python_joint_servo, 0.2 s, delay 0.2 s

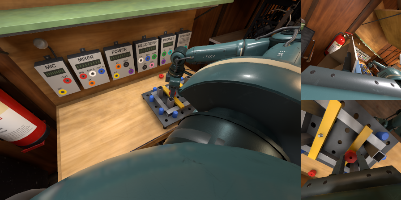R joints 77 101 -96 116 -96 73 168, 290 -476 107, 0 0 -100, -47 88 0, 35. L joints 49 124 -77 88 26 83 99, 293 539 408, 70 -71 -1, -62 -62 48, 3. Torso joints 465. Base. Head -49 48. Camera 81 -58 551, 44 -50 -74, -75 -66 0
right.servo_j([1.346, 1.763, -1.671, 2.032, -1.679, 1.269, 2.933])
right.gripper.move(0.035)
left.servo_j([0.862, 2.163, -1.349, 1.530, 0.449, 1.457, 1.719])
left.gripper.move(0.003)
torso.move(0.465)
base.move(0.000, 0.000, 0.000)
head.move(-0.850, 0.840)

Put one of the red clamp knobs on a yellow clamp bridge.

right.servo_j([1.346, 1.767, -1.673, 2.031, -1.675, 1.257, 2.917])
right.gripper.move(0.050)
left.servo_j([0.868, 2.161, -1.356, 1.531, 0.458, 1.461, 1.718])
left.gripper.move(0.000)
